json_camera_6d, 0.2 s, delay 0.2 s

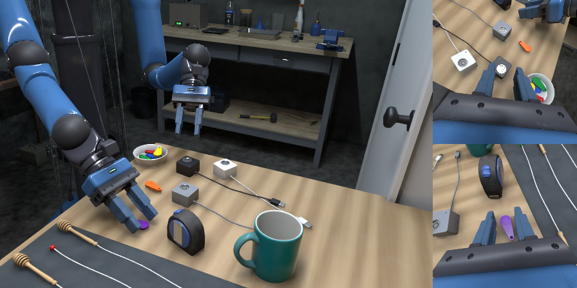R -145 146 676, 65 75 -9, -52 36 -77, 36. L -73 -31 880, -8 93 -35, -100 -7 4, 36. Camera 462, 5 -89 -45
{"right": {"position": [-0.145, 0.146, 0.676], "rotation": [0.550, -0.551, -0.628, -0.525, 0.358, -0.772], "gripper": 0.036}, "left": {"position": [-0.073, -0.031, 0.880], "rotation": [-0.013, -0.352, -0.936, -0.997, -0.070, 0.040], "gripper": 0.036}}

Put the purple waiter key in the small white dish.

{"right": {"position": [-0.144, 0.149, 0.677], "rotation": [0.548, -0.549, -0.631, -0.530, 0.355, -0.770], "gripper": 0.012}, "left": {"position": [-0.073, -0.031, 0.880], "rotation": [-0.013, -0.352, -0.936, -0.997, -0.071, 0.040], "gripper": 0.036}}
